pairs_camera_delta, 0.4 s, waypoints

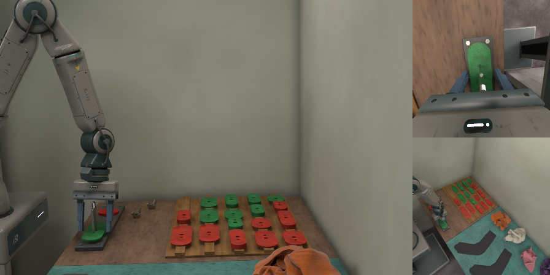R -291 234 1404, -3 100 -1, -100 -3 0, 61. Base. Camera 478, -3 -99 -16

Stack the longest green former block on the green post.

position x=+0 y=-9 z=-1 | base forward=+0 left=+0 turn_left=+0.0
